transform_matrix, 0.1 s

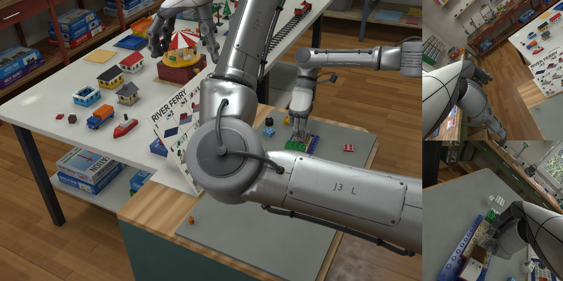R 560 -511 89, 1 1 -100, -1 100 1, 10, tips 16 36 134, 24 63 135, 5 62 135, -11 46 60. L 675 -5 599, 0 0 -100, -100 0 0, 104, tips 9 10 133, 25 -112 135, 6 -113 135, -11 -113 131. Base. Camera 293 661 957, 37 -71 -60, -90 -42 -6
right matrix: -1.000 -0.015 0.010 0.560 -0.015 1.000 0.009 -0.511 -0.010 0.009 -1.000 0.089; gripper: 0.010; thumb: 0.016 0.036 0.134; index: 0.024 0.063 0.135; middle: 0.005 0.062 0.135; ring: -0.011 0.046 0.060
left matrix: 0.000 -1.000 -0.002 0.675 -1.000 0.000 0.002 -0.005 -0.002 0.002 -1.000 0.599; gripper: 0.104; thumb: 0.009 0.010 0.133; index: 0.025 -0.112 0.135; middle: 0.006 -0.113 0.135; ring: -0.011 -0.113 0.131
base: 0.000 0.000 0.000

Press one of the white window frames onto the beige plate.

right matrix: -1.000 -0.013 0.010 0.558 -0.013 1.000 0.008 -0.512 -0.010 0.008 -1.000 0.089; gripper: 0.000; thumb: 0.011 0.062 0.123; index: 0.023 0.049 0.129; middle: 0.005 0.049 0.129
